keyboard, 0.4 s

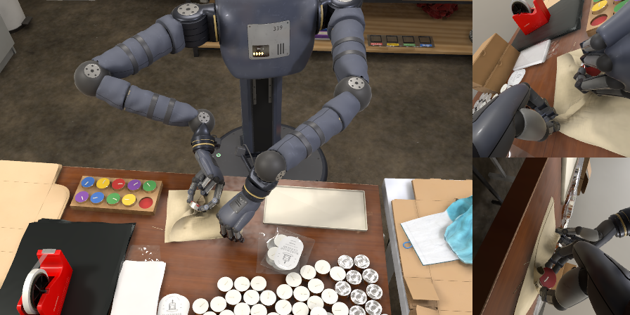R -156 1003 714, -52 51 -68, 79 0 -61, 30, tips 14 24 124, 24 70 125, 6 69 125, -10 43 56, -22 42 51. L -61 1015 636, 0 100 0, 84 0 54, 0, tips 14 -38 125, 20 -52 126, 4 -51 126, -12 -47 121, -28 -49 109. Base. Camera 1032, -4 76 65, 100 5 0

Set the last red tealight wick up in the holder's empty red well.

R> a61 r14 w44 i5 e1 l5 x15
